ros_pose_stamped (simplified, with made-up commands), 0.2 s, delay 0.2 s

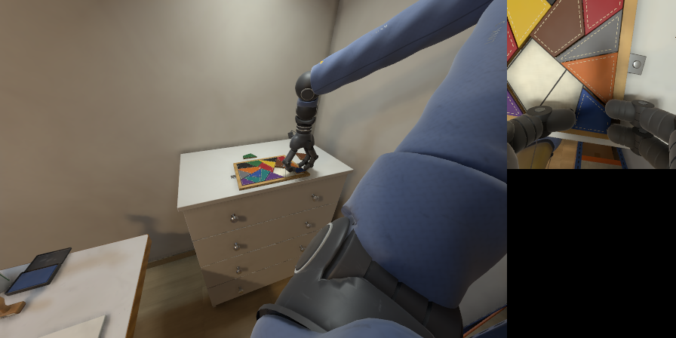R 363 -717 24, -2 -1 -100, -43 -90 1, 33, tips 0 -29 159, 15 24 159, -15 29 161. Base. Head -51 32. Camera 108 -78 434, 54 -66 -53, -78 -63 0
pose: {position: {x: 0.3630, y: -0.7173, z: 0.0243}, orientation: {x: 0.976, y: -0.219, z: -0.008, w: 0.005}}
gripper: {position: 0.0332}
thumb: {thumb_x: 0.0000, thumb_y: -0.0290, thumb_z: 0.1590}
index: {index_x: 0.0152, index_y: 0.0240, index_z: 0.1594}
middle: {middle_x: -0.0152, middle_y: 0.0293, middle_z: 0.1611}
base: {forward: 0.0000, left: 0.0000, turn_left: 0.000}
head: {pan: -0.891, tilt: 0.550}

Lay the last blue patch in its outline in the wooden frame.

pose: {position: {x: 0.3627, y: -0.7175, z: 0.0182}, orientation: {x: 0.976, y: -0.219, z: -0.008, w: 0.005}}
gripper: {position: 0.0178}
thumb: {thumb_x: 0.0000, thumb_y: -0.0259, thumb_z: 0.1578}
index: {index_x: 0.0152, index_y: 0.0244, index_z: 0.1595}
middle: {middle_x: -0.0152, middle_y: 0.0244, middle_z: 0.1596}
